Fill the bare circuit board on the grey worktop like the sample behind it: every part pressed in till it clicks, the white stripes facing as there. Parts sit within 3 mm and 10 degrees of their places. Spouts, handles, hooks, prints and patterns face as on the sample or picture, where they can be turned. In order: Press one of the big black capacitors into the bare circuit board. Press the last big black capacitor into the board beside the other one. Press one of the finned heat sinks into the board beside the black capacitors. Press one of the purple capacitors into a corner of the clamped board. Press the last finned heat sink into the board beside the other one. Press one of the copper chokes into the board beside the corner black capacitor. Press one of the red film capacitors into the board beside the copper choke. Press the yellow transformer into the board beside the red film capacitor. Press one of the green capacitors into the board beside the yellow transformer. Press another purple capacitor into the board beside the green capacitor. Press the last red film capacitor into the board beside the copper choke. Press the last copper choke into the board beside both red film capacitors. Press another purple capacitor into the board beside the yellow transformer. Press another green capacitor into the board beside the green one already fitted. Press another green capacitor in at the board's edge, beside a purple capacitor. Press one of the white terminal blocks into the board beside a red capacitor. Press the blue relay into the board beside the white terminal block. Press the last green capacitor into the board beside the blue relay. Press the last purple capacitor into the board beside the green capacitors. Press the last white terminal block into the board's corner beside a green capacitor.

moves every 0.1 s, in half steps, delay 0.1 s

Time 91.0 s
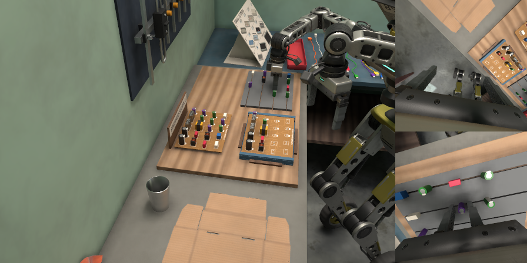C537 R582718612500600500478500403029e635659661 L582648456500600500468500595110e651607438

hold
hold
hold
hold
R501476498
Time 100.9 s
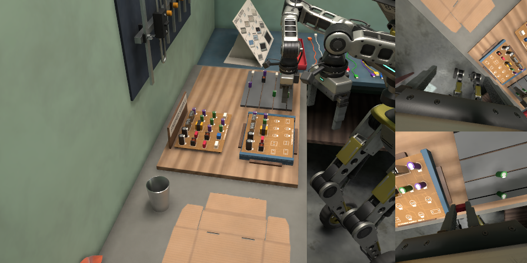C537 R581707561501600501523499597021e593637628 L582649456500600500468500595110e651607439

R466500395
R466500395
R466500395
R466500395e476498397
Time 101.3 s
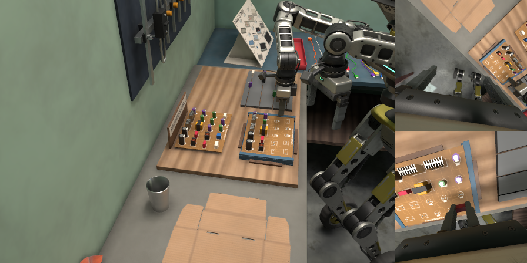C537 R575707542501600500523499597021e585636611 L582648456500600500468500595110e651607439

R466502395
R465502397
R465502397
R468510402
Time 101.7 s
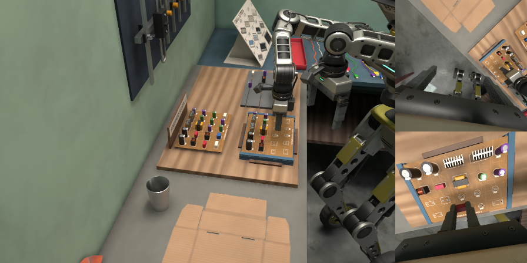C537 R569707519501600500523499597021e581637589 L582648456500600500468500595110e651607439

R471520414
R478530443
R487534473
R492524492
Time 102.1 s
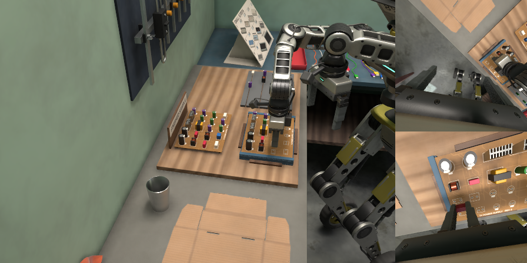C537 R563710501501600500523500597021e583643570 L582648456500600500468500595110e651607439

hold
hold
hold
R500506500
R500512500
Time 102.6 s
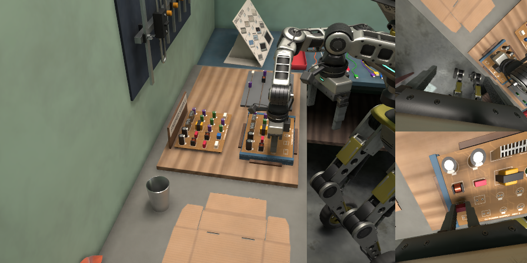C537 R562713500500600500523500597021e583645568 L582648456500600500468500595110e651607439

R500520500
R502526501
R501536503
R501546503
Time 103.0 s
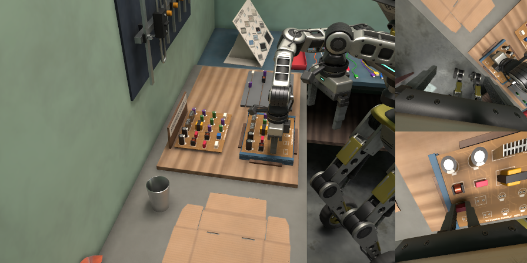C537 R562715500500600499523501597021e583646568 L583648456500600500468500595110e651607438

R501544503
hold
hold
R501522503
R501506503
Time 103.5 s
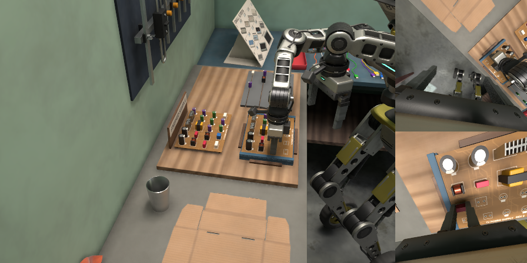C537 R562716500500600499523501597021e583646568 L583648456499600500468500595110e651607438

R501502503
R502502501502498501510
R500502500502498501507
hold
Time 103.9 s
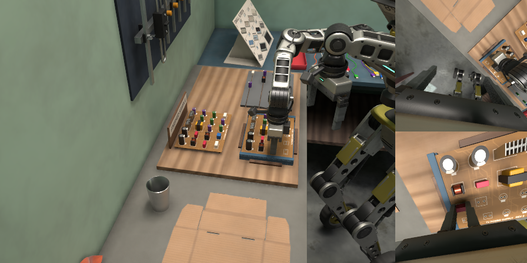C537 R562716500500600499522501597031e583646568 L582648456500600500468500595110e651608439

R499500502
hold
hold
hold
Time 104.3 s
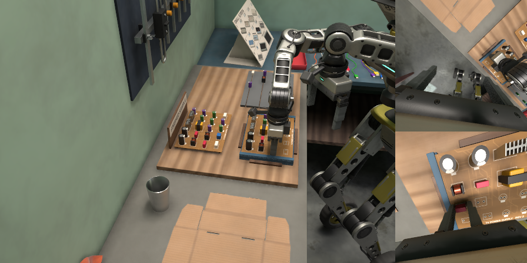C537 R563716500500600500522500598028e583646568 L582648456500600500468500595110e651607439

R499472502
R501446509
R502440536e497454542
R505454570500500500508
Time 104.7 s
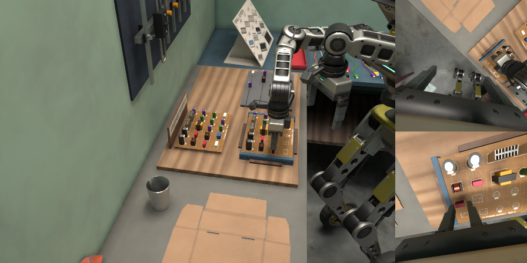C537 R563709502500600500522500598028e583643569 L582648456500600500468500595110e651607439

R505474596
R509492608
R509500612501500498500
R508502614
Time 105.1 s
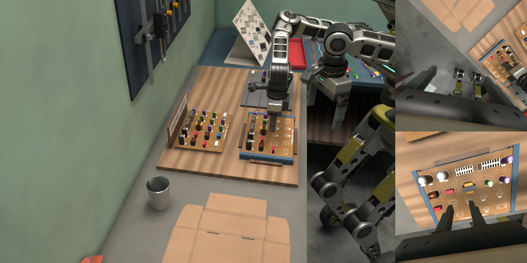C537 R564704522499600500522501598036e581636588 L582648456500600500468500595110e651607438

R508502614
R508502614
R509500612e536502604
R509500612e544504601
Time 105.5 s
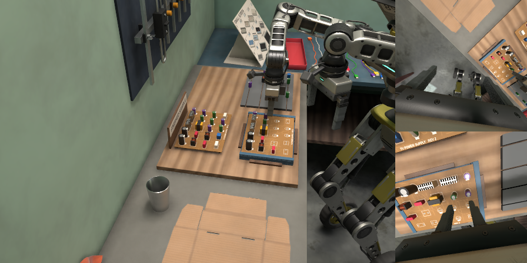C537 R566705546500600499522501598036e585637612 L582648456500600500468500595110e651607438

R509500612e552508598
R508502614
R508500614
R509500612
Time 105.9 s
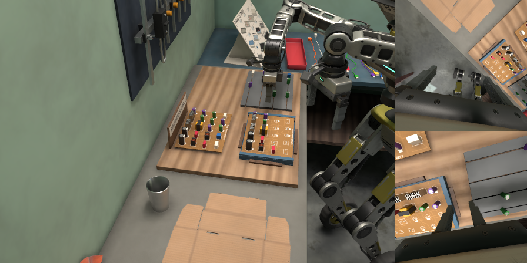C537 R568705570500600499522501598036e596639633 L582648456500600500468500595110e651607438

R507500612
R509502612
R508500614
R508500614
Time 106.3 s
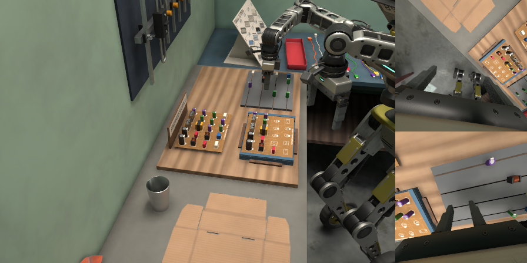C537 R569705594500600499522501598036e612646650 L582648456500600500468500595110e651607438

R507500613
R507504612
R508514605
R509526593
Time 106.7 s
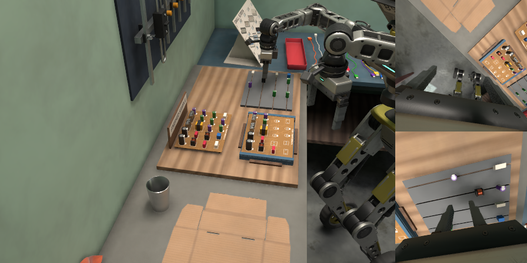C537 R571705618500600499522501598036e629655659 L582648456500600500468500595110e651607438

R505534561e534520508
R501536529e514514502
R499524508
hold
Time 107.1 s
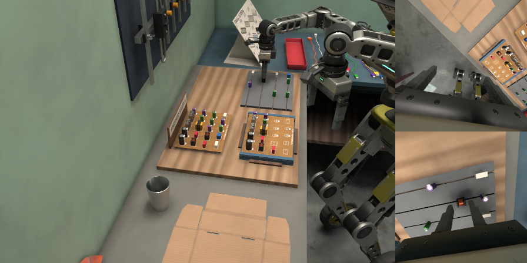C537 R572712629500600500522500598036e637659661 L582648456500600500468500595110e651608439

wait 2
R500500500
R500502500
R500516500
R500532500
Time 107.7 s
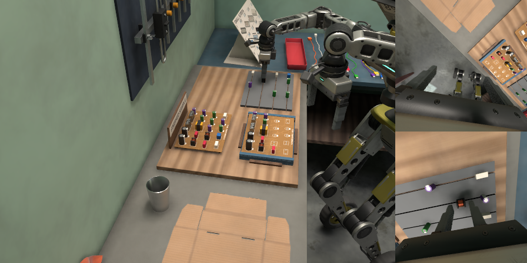C537 R572712629500600500522500598036e637659661 L582648456500600500468500595110e651607438

R500534500
R501524498
R503512499
hold
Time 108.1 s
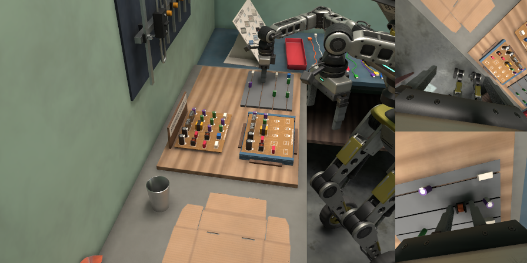C537 R572719629500600500522500598036e637659661 L582648456500600500468500595110e651607438

hold
R500500500500502500464
hold
R500500500500500500500
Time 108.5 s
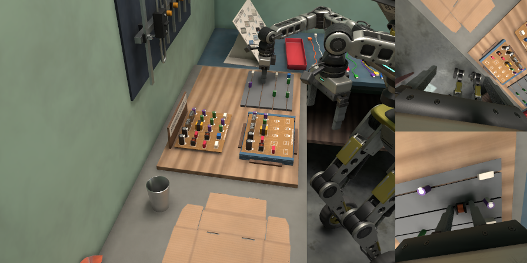C537 R572719629500600500522500597028e637659661 L582648456500600500468500595110e651607438

hold
hold
hold
R500472500
R499444497
